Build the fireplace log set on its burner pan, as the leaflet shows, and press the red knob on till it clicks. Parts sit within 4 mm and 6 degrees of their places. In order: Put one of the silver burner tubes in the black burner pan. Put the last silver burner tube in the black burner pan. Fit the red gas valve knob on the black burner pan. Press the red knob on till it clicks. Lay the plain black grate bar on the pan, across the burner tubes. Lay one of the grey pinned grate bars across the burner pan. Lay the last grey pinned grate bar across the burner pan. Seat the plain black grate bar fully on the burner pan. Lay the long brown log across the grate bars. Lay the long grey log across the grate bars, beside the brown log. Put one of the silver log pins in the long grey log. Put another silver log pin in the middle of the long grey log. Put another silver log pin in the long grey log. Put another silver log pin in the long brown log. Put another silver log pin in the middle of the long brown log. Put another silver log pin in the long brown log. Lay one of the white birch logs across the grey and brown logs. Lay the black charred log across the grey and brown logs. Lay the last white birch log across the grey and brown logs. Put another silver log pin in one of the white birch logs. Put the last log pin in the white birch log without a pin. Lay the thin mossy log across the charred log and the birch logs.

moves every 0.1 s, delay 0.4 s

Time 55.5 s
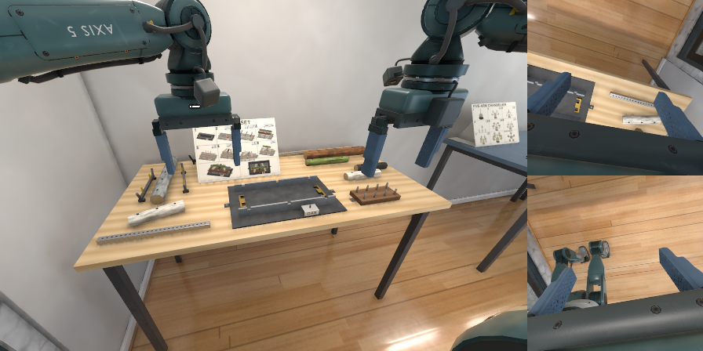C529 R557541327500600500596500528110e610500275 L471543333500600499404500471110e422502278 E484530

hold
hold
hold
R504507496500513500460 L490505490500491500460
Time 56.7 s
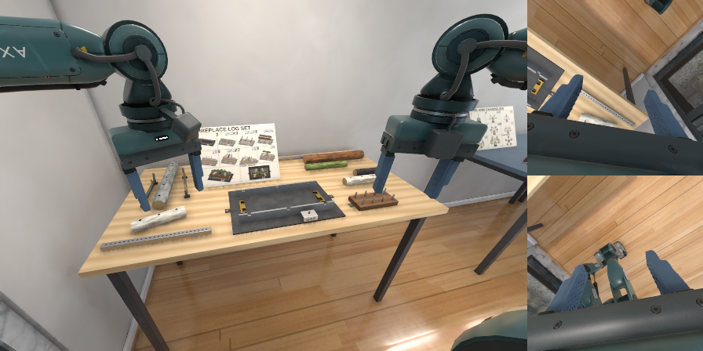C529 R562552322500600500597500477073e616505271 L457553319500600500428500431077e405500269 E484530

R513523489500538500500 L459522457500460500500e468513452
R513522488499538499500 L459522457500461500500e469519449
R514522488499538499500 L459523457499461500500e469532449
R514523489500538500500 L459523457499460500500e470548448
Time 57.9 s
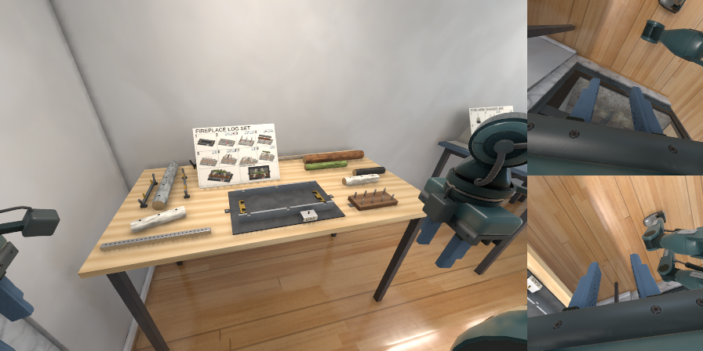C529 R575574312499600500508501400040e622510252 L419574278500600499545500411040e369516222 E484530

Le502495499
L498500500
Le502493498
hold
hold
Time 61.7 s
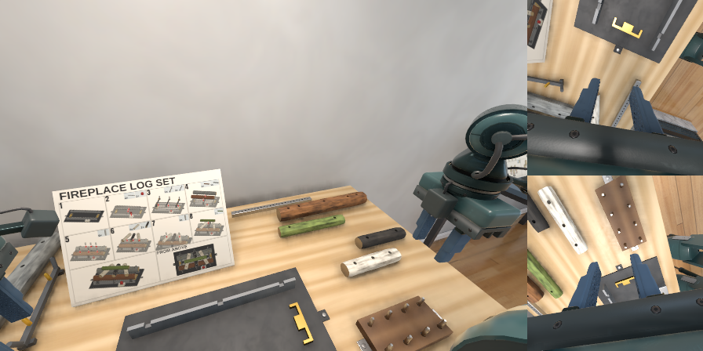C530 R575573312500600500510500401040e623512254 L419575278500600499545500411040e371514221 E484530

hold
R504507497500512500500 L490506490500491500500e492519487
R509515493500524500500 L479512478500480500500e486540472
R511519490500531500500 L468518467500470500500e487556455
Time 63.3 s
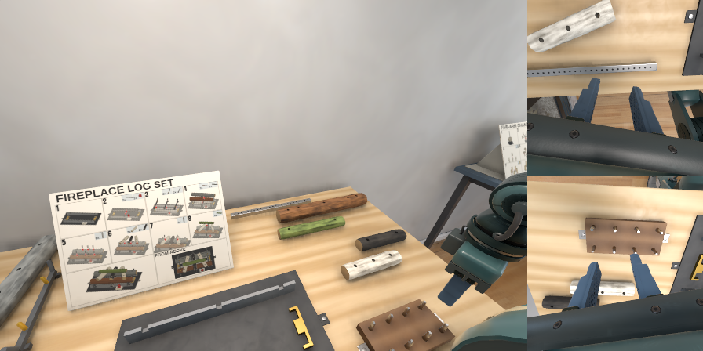C529 R587594302500600500414500449040e617500245 L385594243501600500600499505040e382558170 E484530

hold
Re507511496
Re514523493
Re515528492
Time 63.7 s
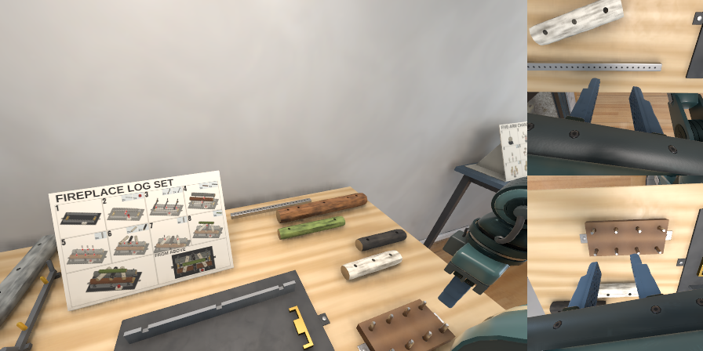C529 R587594302500600500412500453040e617500244 L384594241500600499600500508040e382557169 E484530

Re514528493
Re512528494
Re511527496
Re509527497
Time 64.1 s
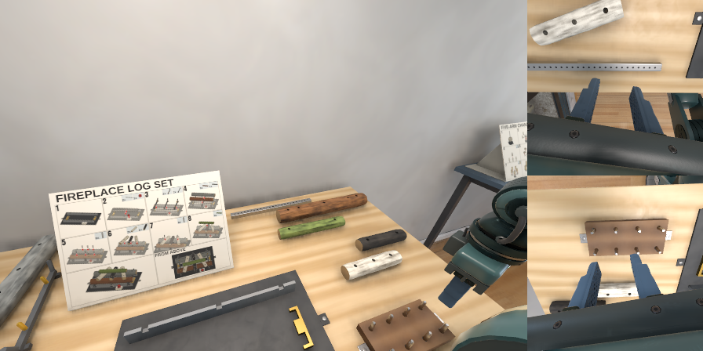C529 R587594302499600500412499452040e620505243 L384594242500600500600500507040e382557169 E484530

Re508526497
Re507526498
Re506525499
Re505523498
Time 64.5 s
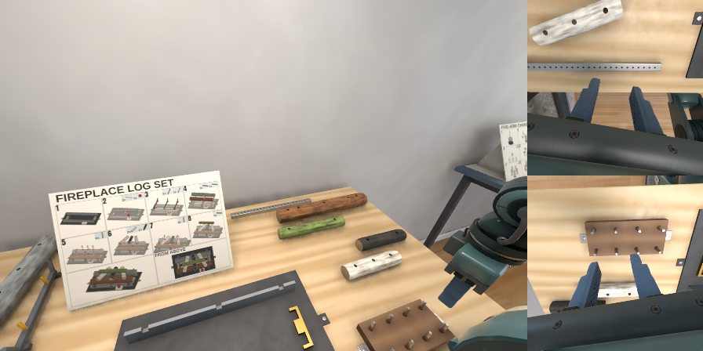C529 R588594302499600500412500453040e625517240 L384594242500600500600500507040e382557169 E484530

Re503523501
Re503522500
Re502521501
hold
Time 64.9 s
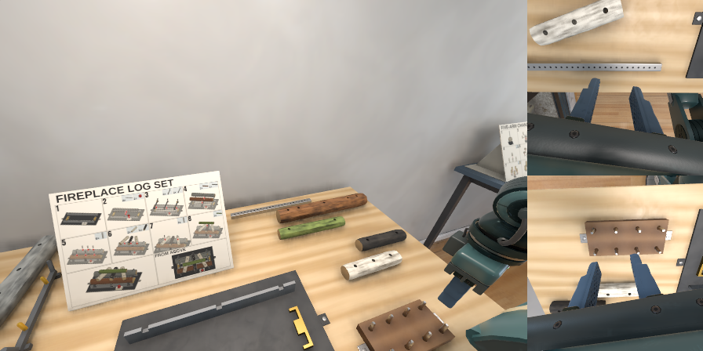C529 R588595302499600500412500453040e628528239 L384595241500600500600500507040e382557169 E484530

hold
hold
R500500500 E508508
E529529
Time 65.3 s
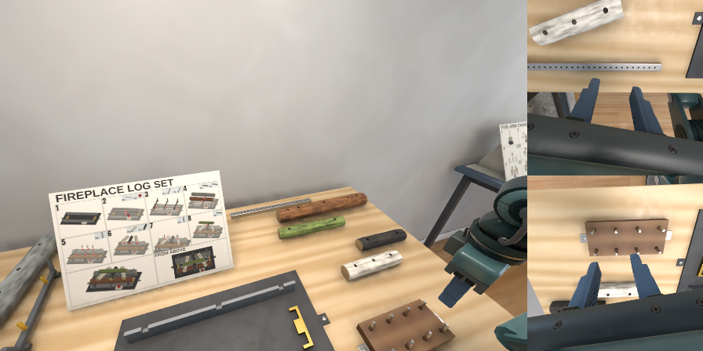C529 R587594302499600500412500453040e629537239 L384594241500600500600500507040e382557169 E484530

E554553
E565564
E555553
hold
hold
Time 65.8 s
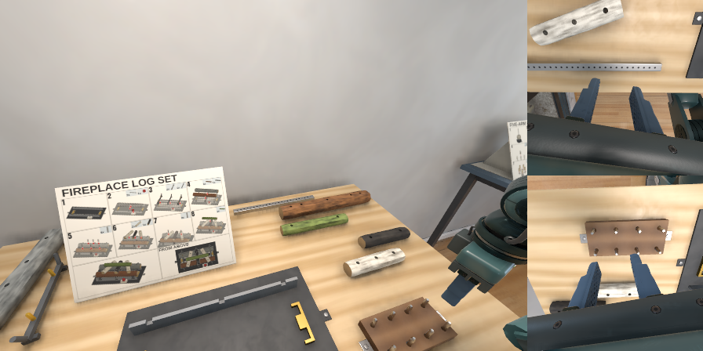C531 R590594299500600500410500456040e630537235 L384594246500600500600500504040e380556173 E486532

hold
hold
hold
hold
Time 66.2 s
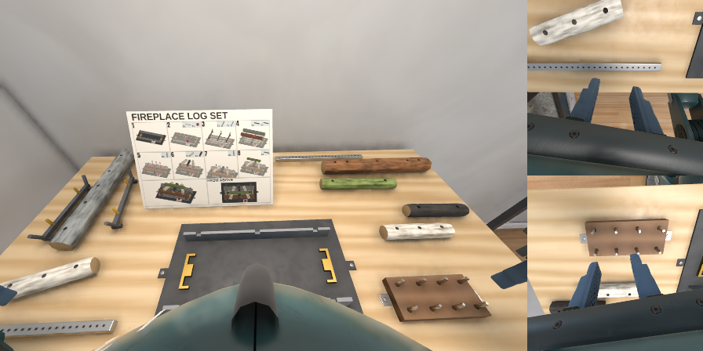C545 R604589278500600500402500478040e628532207 L392589274500600500598500481040e371551205 E499545

R500500502
R497500514500502502500
R493499530500505504500
R490499546500507506500
R488498555501509507500
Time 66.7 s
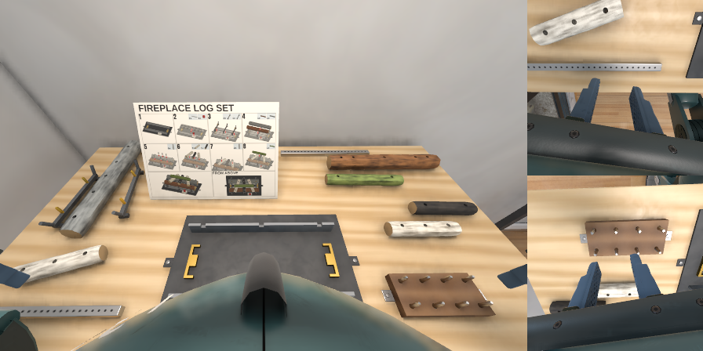C545 R605588277500600500402500480040e627532205 L393588276500600500598500479040e371551207 E500546

R487498560501510507500
R487498561500510508500
R487498561500510508500
R487497560500511508500
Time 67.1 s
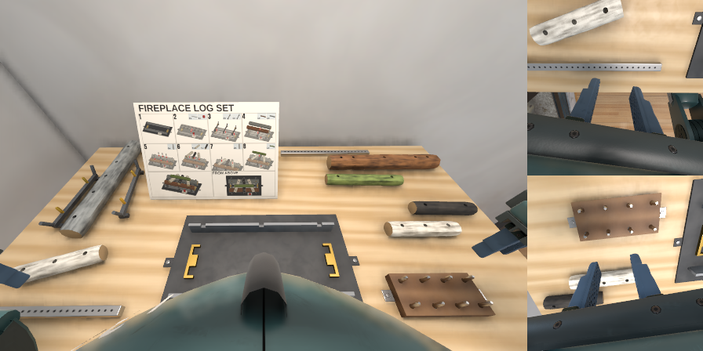C545 R602588291493600500401493487040e632533218 L393588276500600500598500479040e371551207 E500546

R486497561500511508500e490505553 Le500500500
R487498561500510508500e486502552
R488497561500510508500
R487498561499510508500
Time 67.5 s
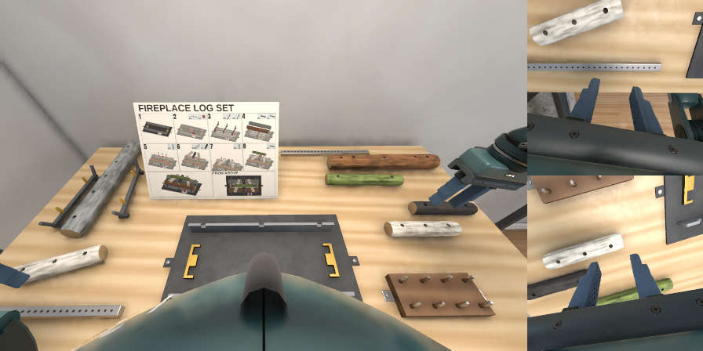C545 R596587317481598502402481503040e633537243 L393588276500600500598500479040e371551207 E500546

R487497561499510508500
R488497558499509507500
R491497546499507506500
R494498532500505504500
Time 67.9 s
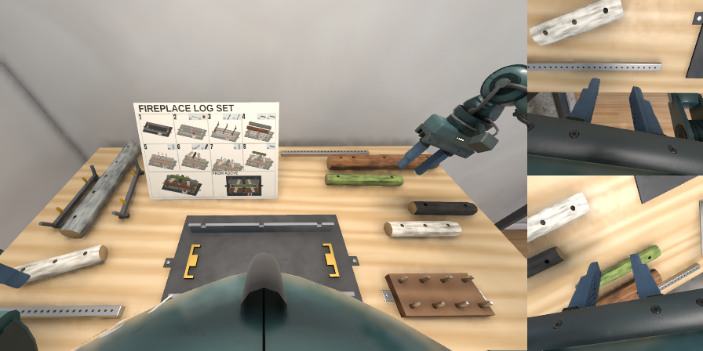C545 R590587344469595504407469518040e627540266 L393588276500600500598500479040e371551207 E500546

R498499517501503502500
hold
hold
hold
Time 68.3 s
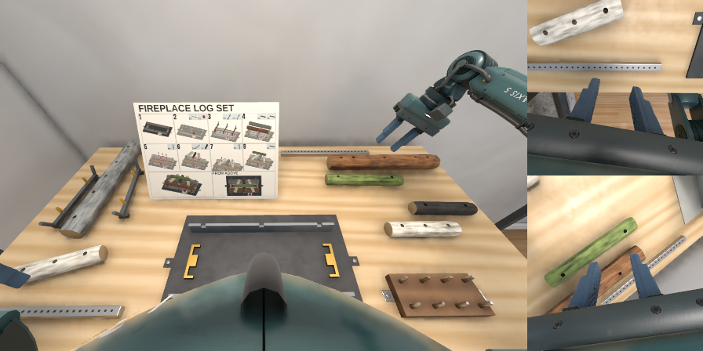C545 R585586365460592505413461530040e614541286 L393589276500600500598500479040e371551207 E500546

hold
hold
L489507499500509498496e502495490
L476514498501519497500e506494484
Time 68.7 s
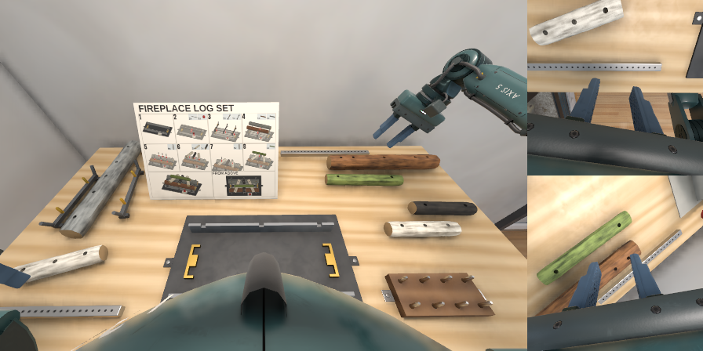C545 R585586368460591507414460531040e611541290 L393589276500600500598500479040e371551207 E500546

L465521496501527497500e508498482
L459525495501532496500e507501486
L456528494502536496500e506503490
L456528495503537496500e503502494
L456527495503536496500e499499501
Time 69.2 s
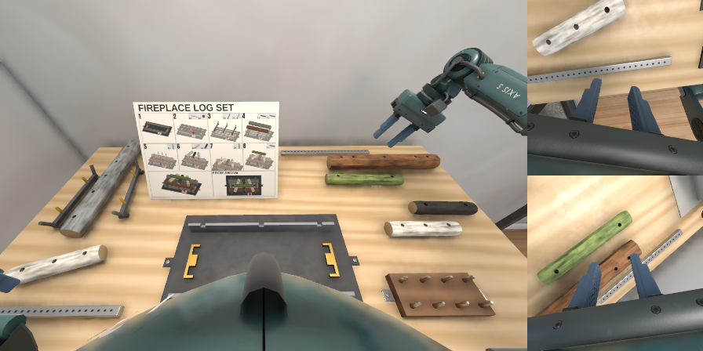C545 R585586368460591507414460531040e612541290 L386592276503600500592497462036e372550203 E500546

L455527495504536496500e497499505
L456527496505536496500e495499510
L458526496505534497500e494500513
L466520496504528498500e494500513
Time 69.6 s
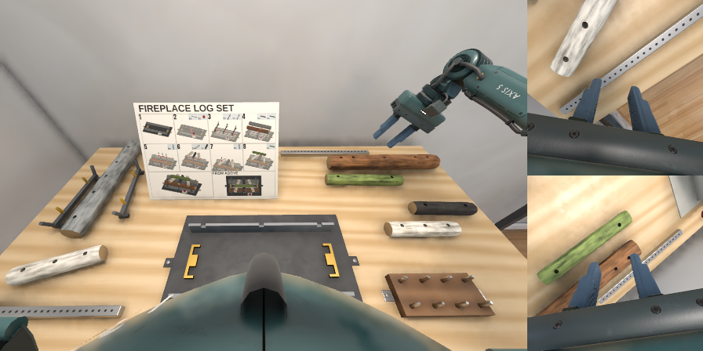C545 R585586368460591507414460531040e612541290 L367604273510600500561494421036e374550199 E500546

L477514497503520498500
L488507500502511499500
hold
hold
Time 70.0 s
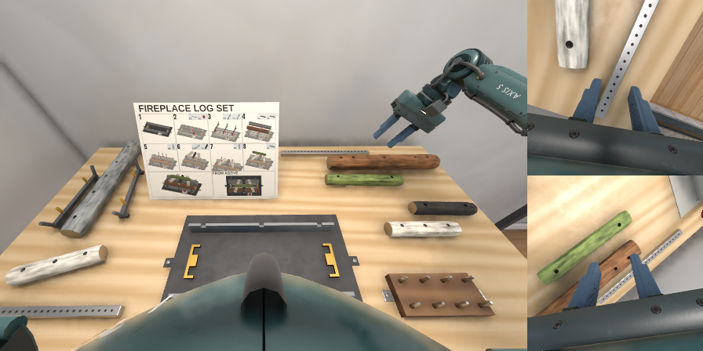C545 R585586368460591507414460531040e612541289 L349616271516599500515497401036e372550203 E500546

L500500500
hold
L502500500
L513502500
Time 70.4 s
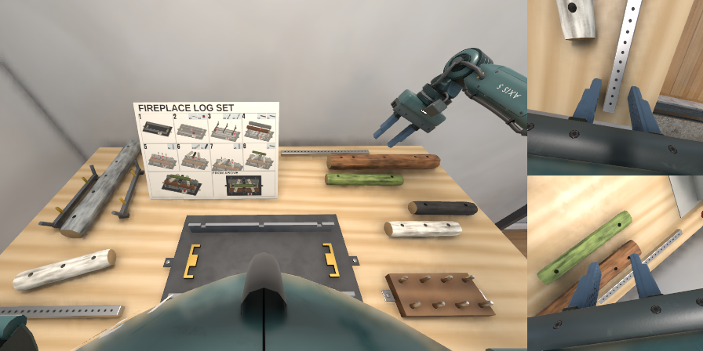C545 R585586368460591507414460531040e612541289 L345618271518598500501500400036e371549206 E500546

L525504500
L534506500e507504486
L538507500e507505487
L540507500e506503489
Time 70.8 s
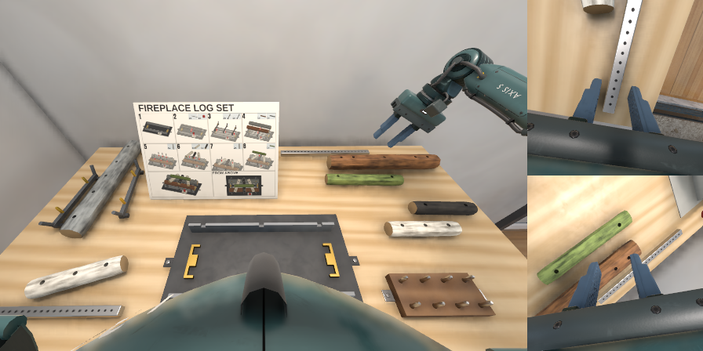C545 R585586368460591507414460531040e612541289 L346618271517598500502500400036e371549206 E500546

L540508499e505501490
L537509500501500500500e504501493
L533511500e503501495
L522515500e501503500
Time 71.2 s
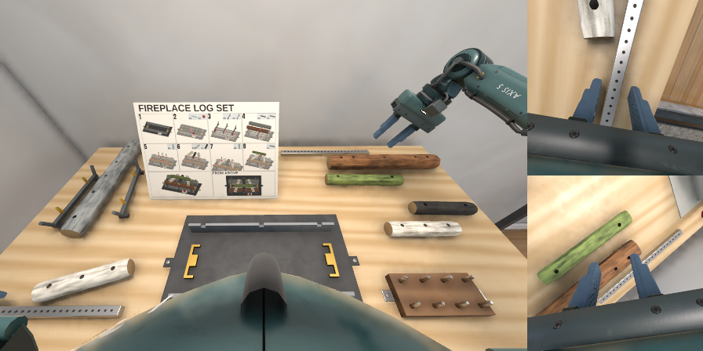C545 R585586368460591507414460531040e612541290 L360621271517599500502500400036e373551202 E500546

L511518500500501499464
L503512501
L501504500500500500500
hold
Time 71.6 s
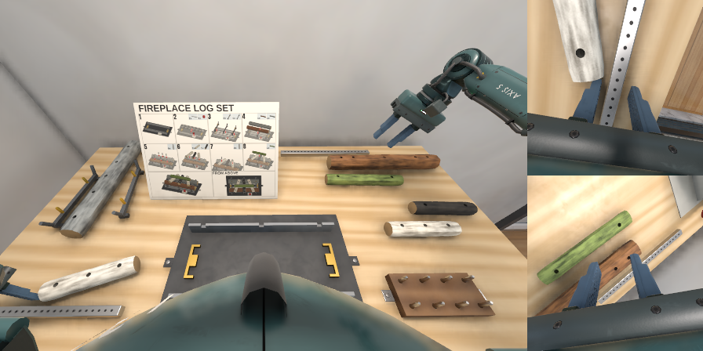C545 R585586368460591507414460531040e612541290 L375625271517599501502501400036e375551198 E500546

hold
hold
hold
hold
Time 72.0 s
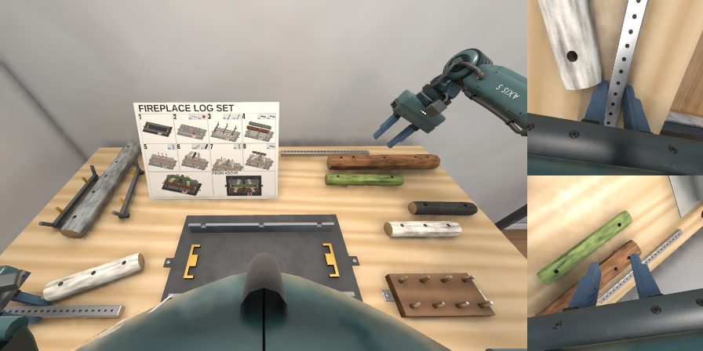C545 R585586368460591507414460531040e612541289 L377629271517599501501500400020e374552199 E500546

hold
L500486501
L503472502
L516464504e502498496
L528464507
L540472512e495499508
L549482514e491499518
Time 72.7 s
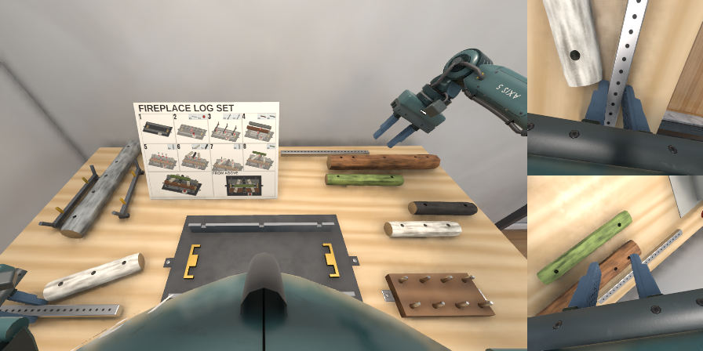C545 R585586368460591507414460531040e612541289 L377625271517599501501501400019e375551199 E500546

L553492516e487497527
L555498516e484492536
L557502516e481483548
L557503517e481474562
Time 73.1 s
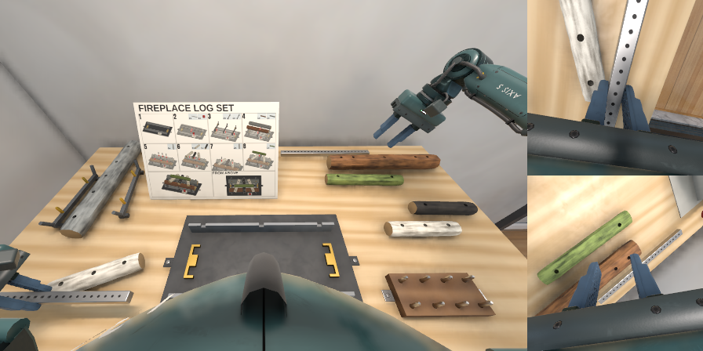C545 R585586368460591507414460531040e612541290 L390612275516599501501500400019e374550199 E500546

L558504517
L559505517
L559505516
L558504517
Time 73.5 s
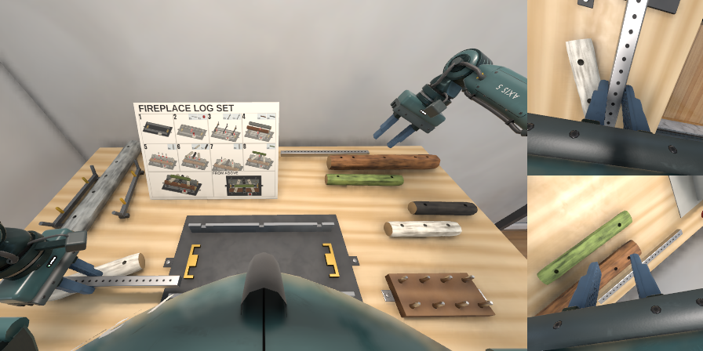C545 R585586368460591507414460531040e612541290 L414612281516599500501500400019e367546215 E500546

L558504517
L558504517e539495579
L559504517e545498571
L558504518e549503561
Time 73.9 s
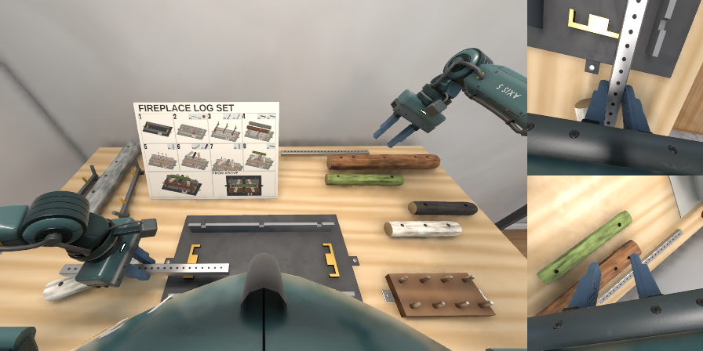C545 R585586368460591507414460531040e612541289 L438614288516599500501500400019e365538249 E500546

L559504517e553506553
L559504517e556506544
L557504517e554508535
L554504517e550508527
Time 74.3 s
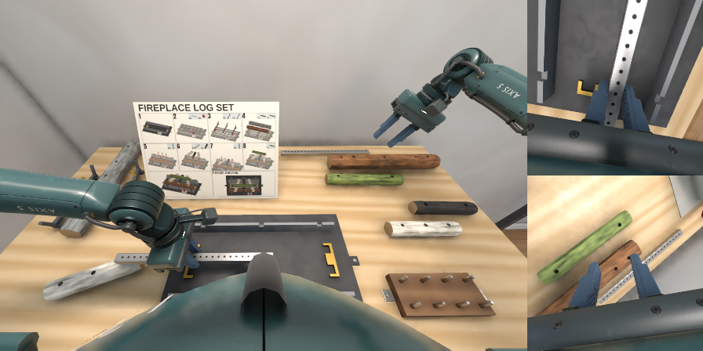C545 R585586368460591507414460531040e612541289 L463616295516599500501500400019e381535284 E500546

L543503513e540507518
L531502509e528505511
L516501506e513502505
Le505498502
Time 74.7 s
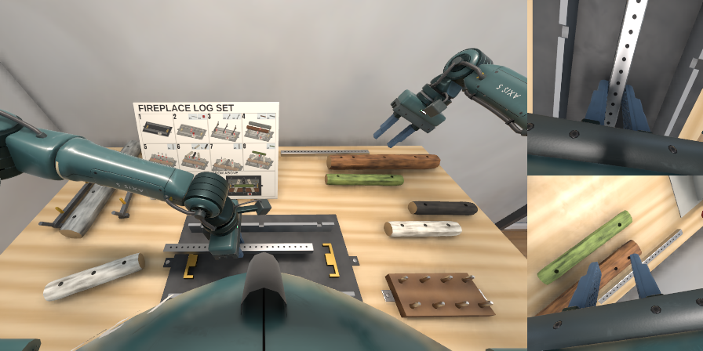C545 R585586368460591507414460531040e611541289 L487618302516599500501500400019e404539303 E500546

hold
hold
L499507498494500499500
L497514496488500498500
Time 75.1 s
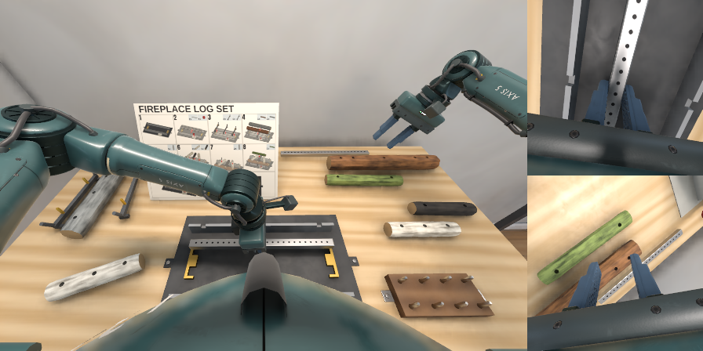C545 R585586368460591507414460531040e612541289 L498619305516599500501500400019e417541309 E500546

L497514497487500499500
L499510499490500500500
L500507500
L500505500
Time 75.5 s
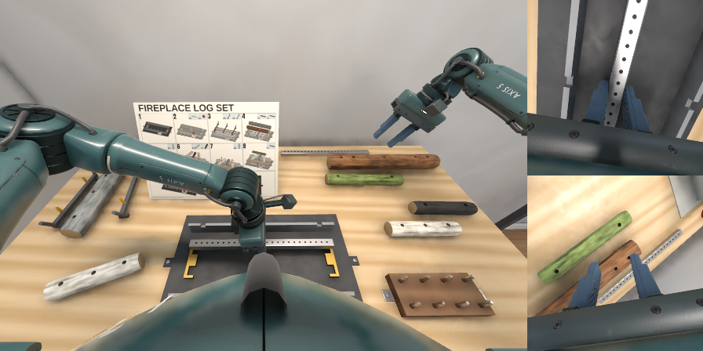C545 R585586368460591507414460531040e611541290 L497621304517598494501494400019e417541309 E500546

L502503502500500499500
L504502504
L504503504503500499500
L502503502507500499500
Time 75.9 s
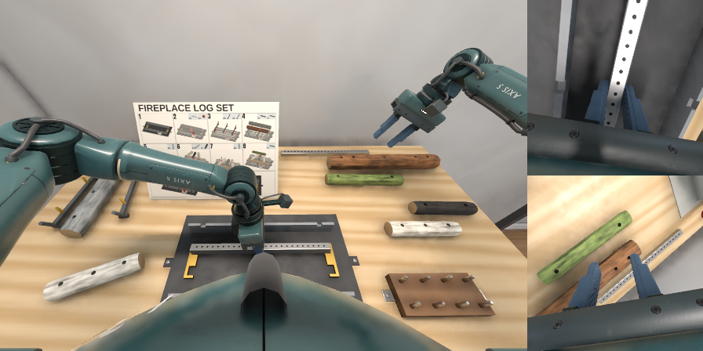C545 R585586368460591507414460531040e611541289 L497625304517597483501482402019e417546308 E500546

L500504501512500500500
L500505500514500500500
L500503500509500500500
L500500500503500500500
